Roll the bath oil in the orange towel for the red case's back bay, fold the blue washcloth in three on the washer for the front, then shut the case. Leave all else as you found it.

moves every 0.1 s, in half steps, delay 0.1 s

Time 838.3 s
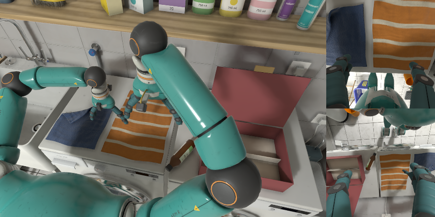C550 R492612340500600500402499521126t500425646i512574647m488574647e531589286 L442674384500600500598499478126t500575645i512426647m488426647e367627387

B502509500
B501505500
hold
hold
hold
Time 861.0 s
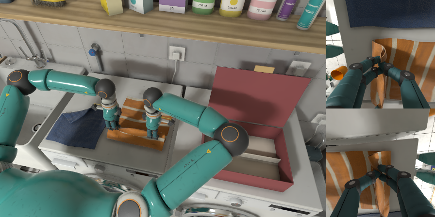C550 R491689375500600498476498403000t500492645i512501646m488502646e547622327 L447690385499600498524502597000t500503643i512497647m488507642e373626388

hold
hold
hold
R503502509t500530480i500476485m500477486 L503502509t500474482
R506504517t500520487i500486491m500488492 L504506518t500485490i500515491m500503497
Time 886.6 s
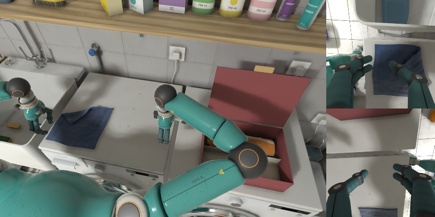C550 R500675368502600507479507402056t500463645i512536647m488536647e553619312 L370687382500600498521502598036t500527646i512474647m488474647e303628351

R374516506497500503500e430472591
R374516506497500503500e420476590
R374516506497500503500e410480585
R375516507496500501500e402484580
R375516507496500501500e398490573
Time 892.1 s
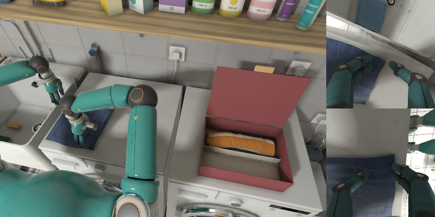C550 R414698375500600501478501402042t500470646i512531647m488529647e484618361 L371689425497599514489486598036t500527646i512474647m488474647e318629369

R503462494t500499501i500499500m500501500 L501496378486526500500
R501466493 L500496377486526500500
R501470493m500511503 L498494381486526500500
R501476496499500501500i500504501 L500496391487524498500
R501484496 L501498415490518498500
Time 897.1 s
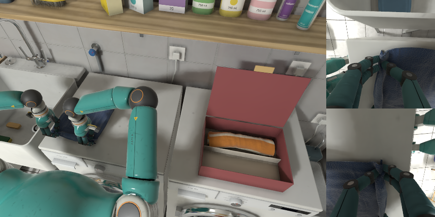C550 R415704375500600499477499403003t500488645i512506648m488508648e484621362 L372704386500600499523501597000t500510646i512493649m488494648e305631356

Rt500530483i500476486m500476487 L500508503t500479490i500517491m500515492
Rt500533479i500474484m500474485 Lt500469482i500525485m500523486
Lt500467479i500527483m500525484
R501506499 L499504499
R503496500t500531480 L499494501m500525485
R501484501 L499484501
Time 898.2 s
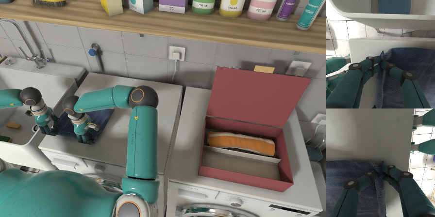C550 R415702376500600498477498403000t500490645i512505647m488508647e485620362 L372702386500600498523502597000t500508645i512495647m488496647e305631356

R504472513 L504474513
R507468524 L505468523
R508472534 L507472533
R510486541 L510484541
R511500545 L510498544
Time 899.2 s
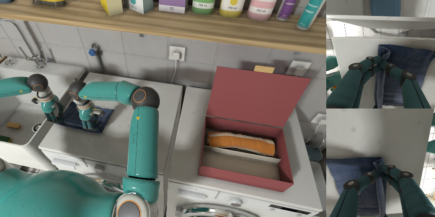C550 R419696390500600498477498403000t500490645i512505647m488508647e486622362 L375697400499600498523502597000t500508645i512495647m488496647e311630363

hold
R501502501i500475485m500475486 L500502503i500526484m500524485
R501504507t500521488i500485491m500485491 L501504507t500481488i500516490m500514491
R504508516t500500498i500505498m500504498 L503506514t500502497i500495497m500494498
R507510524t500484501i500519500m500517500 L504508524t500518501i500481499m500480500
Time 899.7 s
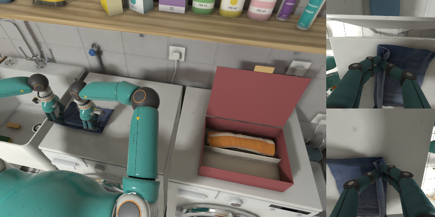C550 R419697391500600498477498403000t500490645i512506647m488508646e486622363 L375698401500600498523502597000t500508644i512495647m488495646e311630364

R508510531t500481501i500521500m500519500 L507508533t500521502i500478500m500478501
R508508537t500482502i500519501m500517501 L510508538500502500500t500519502i500481501m500481501
R510506541t500492500i500508500m500507500 L510506541t500508501i500491501m500492501e524496521
R508502543t500498500 L510504541t500502500i500498500m500498500e524498521
R510498541t500501500i500499500 L511496543t500499500e524500521
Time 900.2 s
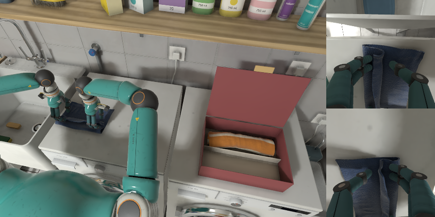C550 R421699401500600498477498403039t500471646i512527647m488527646e485626364 L377700411499600498523502597039t500529645i512473647m488473647e316631369

R511494543 L510492541
R508494540 L508494537
R504498535 L507498533
R505500545 L507500541
R508502557 L508500551
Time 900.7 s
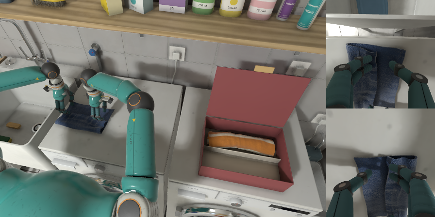C550 R423698412500600498477498403037t500473646i512526647m488527646e481630365 L380699421499600498524502597037t500528645i512473646m488473647e322632374

R507502552 L508500545
R504500535 L507500533
R503500517 L504500516
R500500506 L501500504
L500500500500498500500
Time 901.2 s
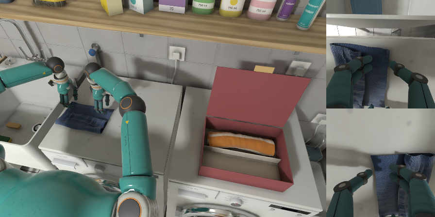C550 R425698422500600498477498403037t500473646i512526647m488527646e473635366 L382699430499600498524502597037t500528645i512473646m488473647e329633379

hold
R501500499 L500500500500500500500
R501506496500502500500 L504506499500504500500
R503512494500506500500 L507514499500506500500
R503520494 L507522499
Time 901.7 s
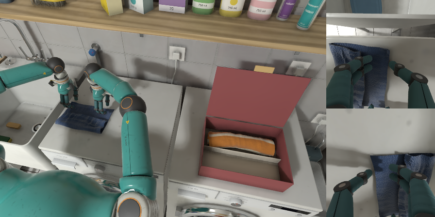C550 R425699421500600498476498403037t500473646i512526647m488527646e474635366 L382700430499600498524502597037t500528645i512473646m488473647e329633379

R501524496500504500500 L506524500500504500500
R500522497 L503524500
R499518499 L501518499
R500510500 L500510500
hold
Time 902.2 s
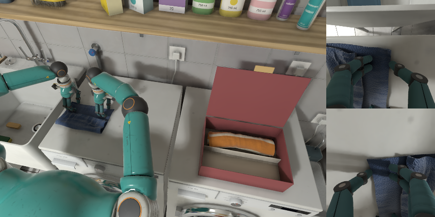C550 R425704420500600498473498404037t500473646i512526646m488527646e475637366 L383705430499600498527502596037t500528645i512474646m488474646e329636380

Rm500500501
hold
Rt500504500i500497501m500497501 L500504500t500496500i500503500m500504500
R499508499t500505500i500496501m500496501 L499506499t500495500i500504500
R499508496t500505500i500495500m500495500 L499508496t500495500m500504500
R499508496t500505500i500495500m500495500 L499508496t500495500i500504500m500504500
R499508496t500505500i500495500m500495500 L497506497t500495500i500504500m500504500
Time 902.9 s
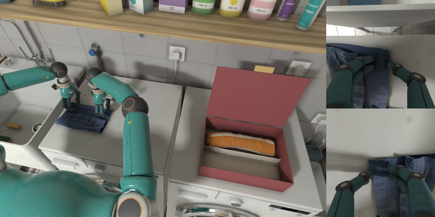C550 R425703419499600498473498404029t500477646i512522647m488523646e476637366 L383705429499600498527502596029t500523645i512477646m488477646e329636380

R499508496t500505500i500495500 L497506494t500495500
R500508497t500505500i500495500m500496500 L497506494t500495500i500503501m500503501
R500508497t500505500m500496501 L499506496t500495500i500503501m500503501
R499508496t500505500i500496501 L499506496t500495500i500503501m500503501
R499508496t500505500i500496501m500497501 L497506494t500495500i500503501m500503501
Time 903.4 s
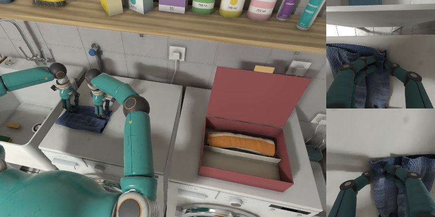C550 R424704418499600498473498404015t500484646i512516646m488517646e477636366 L383705428499600498527502596017t500516645i512482646m488483646e328635379

R499508496t500505500i500496501m500496501 L497508494t500495500i500504501m500503501
R499508496t500505500i500495500m500496500 L497508494t500495500i500504501m500503501
R499508496t500505500i500495500m500496500 Lt500495500i500504501m500503501
Rt500506499i500495500m500496500 L497508497t500494500i500504501m500503501
R499508499t500502499i500495500m500496501 L497508497t500494499i500505500m500504500
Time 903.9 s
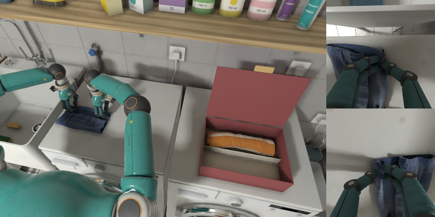C550 R424703416499600498473498404005t500489646i512510646m488511646e478636366 L382705426499600498527502596005t500511646i512489646m488489646e327635378

Ri500499500 Lt500498499i500505500m500504500
Rm500495500 Li500503500m500505500
Rm500494500 Li500501500m500505500
Lm500505500
Rt500510496i500494498m500495498 Lt500490496i500506498m500505498
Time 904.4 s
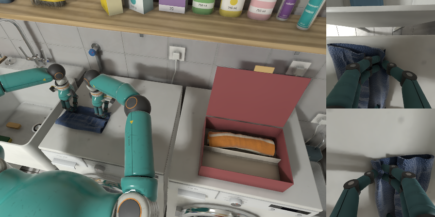C550 R424703416499600498473498404003t500488647i512509647m488507647e478635366 L382705426499600498527502596003t500512647i512491647m488492647e326635378

Rt500522489i500485493m500486493 Lt500478489i500515493m500514493
Rt500532480i500476487m500478487 Lt500468480i500524487m500522487
Rt500533479i500476487m500476486 L499508501t500466477i500526485m500524486
R500496500 L499496499i500525486
R501484499 L499486499t500467478
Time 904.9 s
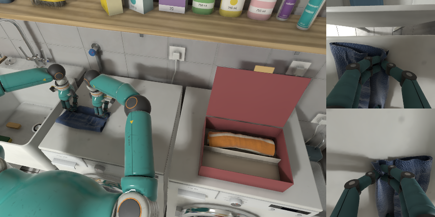C550 R424704416499600498473498404000t500491645i512505645m488505646e478635366 L382705426500600498527502596000t500509646i512493646m488494646e326635378

R500486500 L500486500
R500492500
hold
R500500500
hold
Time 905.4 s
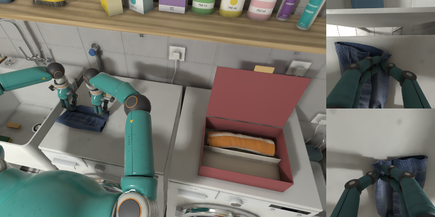C550 R424701416500600498473498404000t500492645i512505645m488505646e478634366 L382703425499600498527502596000t500509646i512493646m488494646e326634378

hold
R499488496 L499486496
R497474489 L496472490e493482490
R495468477 L493464479
R490470467 L493468470
R489480460 L490482465
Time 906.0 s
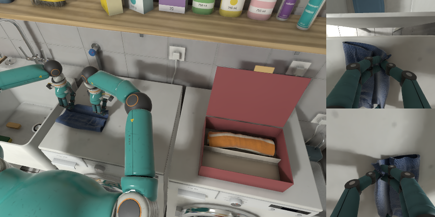C550 R423697413500600498473498404000t500492645i512505645m488505646e479631365 L381697423500600498527502596000t500509646i512494646m488494646e325631376

R488492456 L489494460
R488504459 L489504463
R490508467 L490508470
R494508483 L494508483
hold
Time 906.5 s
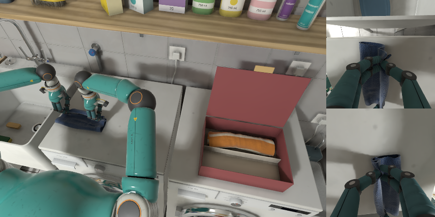C550 R420695403500600499473499404000t500492645i512505645m488505646e483626364 L378696414499600498527502596000t500509646i512494646m488494646e318630371

hold
hold
R499502496t500530480m500478487 L500502497t500468479
R497504491t500521487i500486493m500486492 L499504493t500477486i500516492m500515492
R496506484t500504496i500501499m500501498e501490496 L496506484t500495495i500501498m500500498
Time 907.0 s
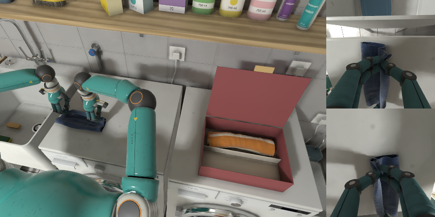C550 R420696402500600498473498404000t500492645i512505645m488505646e483626364 L378696413499600498527502596000t500509646i512494646m488494646e318631370

R495508477t500491500i500512501m500512501 L493508476t500508500i500490501m500489501
R492508469t500488501i500514502m500514502 L492510469t500510500i500488501m500488501
R490508465t500488502i500513502m500514502 L489508463t500512501i500487501m500487501
R489506460t500494501i500506501m500506501 L489506460t500506501i500494501m500494501
R489502457t500499500i500501500m500501500 L489504457t500501500i500499500m500499500
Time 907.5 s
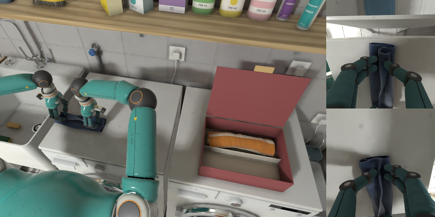C550 R418698395500600498473498404019t500482645i512517647m488517647e483624363 L376698406499600498527502596018t500518645i512483646m488483646e314631367

R489496457 L488498456e479490473
R489492460500498500500 L489490460i500501500
R493488479500490500500 L495484480500510500500
R500486500500478500500 L499484501500522500500
R504484513499464501500 L501482516499538501500
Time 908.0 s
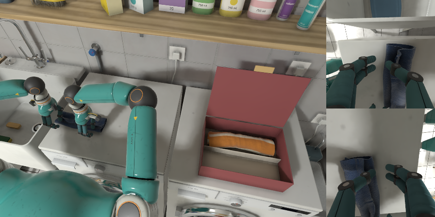C550 R415696385500600499476499403021t500480645i512519647m488519647e484620362 L373697396499600499529501596021t500519645i512482647m488482646e309630361

R507484516499450501500 L503480520499552501500
R508490517500442500500 L503486520500560500500
R508494517500438500500 L501492518500562500500
R507498516500438500500 L500496520500564500500
R507500516500438500500 L501500521500564500500
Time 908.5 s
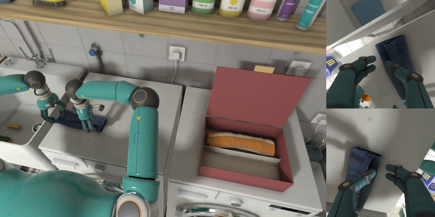C550 R417693389500600498522498403021t500480645i512519647m488519647e486623363 L374693401498600499570502571021t500519645i512482647m488482646e311630363

R507502516500438500500 L503502520500564500500e508498509
R507502516500438500500 L501502518500564500500e507498507
R507502516500438500500 L501500518500564500500e507500507
R507502516501438499500 L501502518500564500500e508502509
R507502516500440500500 L501502518500562500500
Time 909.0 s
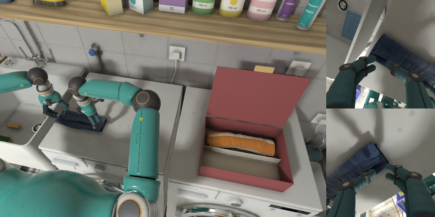C550 R419693393501600499572498431021t500480645i512519647m488519647e487628364 L374693406498600500598502519021t500519645i512482647m488482646e313630365

R506500514500444500500 L500500517500558500500
R506500511500456500500 L501500513500544500500
R503500506500470500500 L501502507500530500500
R500502503500486500500 L501502504500514500500
L500500503500504500500
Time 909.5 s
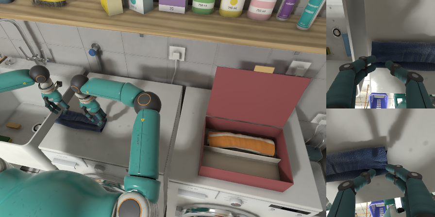C550 R421693397502600499595498470021t500480645i512519647m488519647e487630365 L375693410498600501596502473021t500519645i512482647m488482646e314631367

R500500500
hold
hold
hold
R500508508503496506500t500492500i500508500m500508500 L499510501497496494500t500509500i500491500m500491500
R501516516504494510500t500486500i500513500m500513500 L497520506497494489500t500514500i500486500m500486500
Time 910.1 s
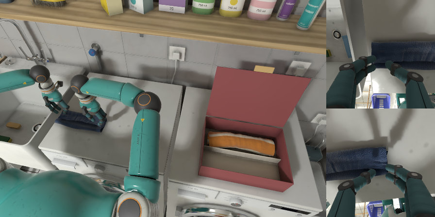C550 R420694397501600500596499471021t500480645i512519647m488519647e487631365 L375693410499600500596501472021t500519645i512482647m488482646e314631367

R504524518503494511500 L496530507497494489500
R501530516501494510500m500508500 L497534506497494491500
R500532508e507512501 L497532503
R500528503e501510501 L499526501
R499522499501500501500e500510503 L500524500501500499500
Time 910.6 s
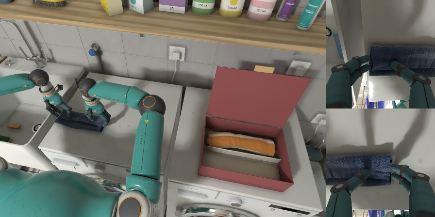C550 R421701401494600502597506476048t500467645i512531647m488532647e491635366 L374701411506600498597494476048t500533645i512468647m488468646e312634366

R500522500 L501522499
L500512500
hold
hold
R499508501t500503501i500496500m500495500 L501508499t500497501i500504500m500504500
R496508501t500504501i500495500 L504508499t500496500i500505500
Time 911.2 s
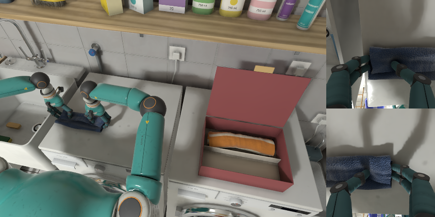C550 R420703401493600502597508476048t500467645i512532647m488532647e491637366 L374704411507600499597493477047t500532645i512468647m488468646e312635366

R496508501t500504501i500495500m500494500 L507508499i500505500m500505500
R496510501t500505500i500495500m500494500 L504508499t500496500i500505500m500504500
R494510503t500505500i500495500m500494500 L504508499t500497501i500505500m500504500
R494510503t500505500i500495500m500494500 L507508499t500497501i500505500m500504500
R496510501t500504500i500495500m500494500 L507508499t500497501i500505500m500504500
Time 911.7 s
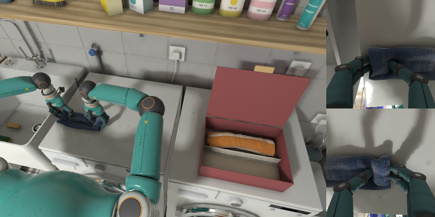C550 R419703401492600503597508476033t500474645i512525647m488524647e490637366 L376704411507600499597492477035t500526645i512475647m488474646e312635367

R496510501t500504501i500495500m500494500 L504508499t500497501i500505500m500504501
R496510501t500504501i500495500m500494500 L504510499t500497501i500505500m500504501
R496510501t500504501i500495500m500494500 L507510499t500497501i500505500m500504500
R496510501t500504501i500495500m500494500 L507510499t500496501i500505500m500506500
R496510501t500505500i500495500m500493499 L504510499t500497501i500506500m500506500
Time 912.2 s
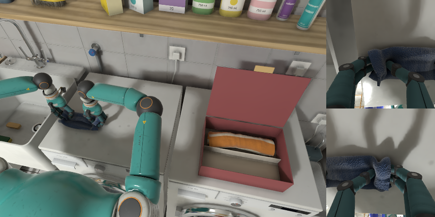C550 R417703401492600503597508476021t500480645i512518647m488517647e488637367 L378704411508600499597492477023t500520645i512481647m488479647e313635368

R494512503t500505500i500494500m500493499 L504510499t500497501i500506500m500505500e507492504
R494512503t500499500i500494500m500493499 L504510499t500497501i500506500m500506500e508492506
R496512501t500498500i500494499m500493499 L504512499t500497501i500507500m500506500e506500506
R496512501i500493499m500493499 L504512499t500497500i500507499m500506499e503508506
Ri500493499m500493499 Lt500501501i500508499m500507499e504502504
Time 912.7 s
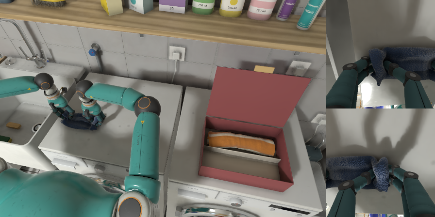C550 R416703402493600503597508476014t500482645i512513647m488512648e486637367 L379704410507600499597493477012t500514645i512486648m488484648e314634368

Rt500499501i500493499m500498499 Li500504499m500508499
Rt500499501i500493499 Lt500501500i500504498m500503498
Ri500496499 Lt500488495i500513494m500512495
Rt500511496i500489495m500488495 Lt500476488i500523489m500521490
R499510501t500523490i500480490m500478490 L500510500t500469482i500528485m500527486
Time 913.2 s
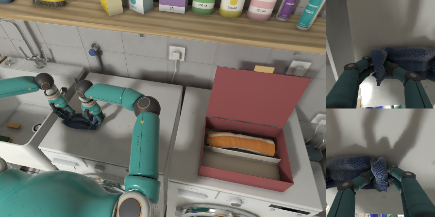C550 R416703402493600503597508476014t500480645i512510648m488511647e486637367 L379704410507600499597493476008t500514644i512489647m488487647e314634368

R499498501t500532483i500474485m500472485 L499498501m500525487
R500486500t500530484 L497486500i500525487
R500488500m500476487 L499488499
L500494500
hold
